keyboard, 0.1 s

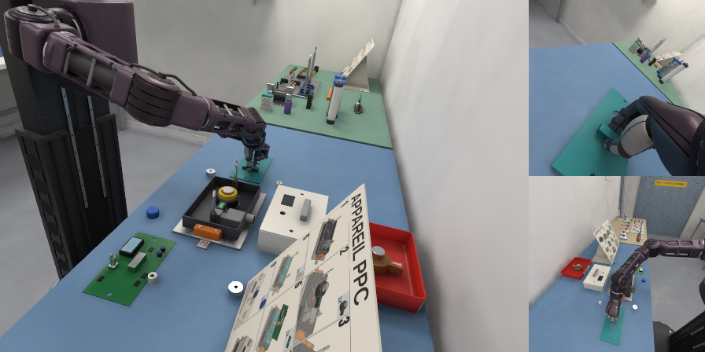R 13 481 872, 0 100 0, 26 0 97, 11, tips 13 25 105, 20 48 106, 6 49 106, -8 34 55, -18 33 50. Base. Camera 1358, 6 50 86, 99 -11 0

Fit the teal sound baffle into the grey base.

> x11 thumb 1 6 -2 index -1 -3 -1 middle -1 -3 -1 ring 0 0 -1 little 0 0 -1
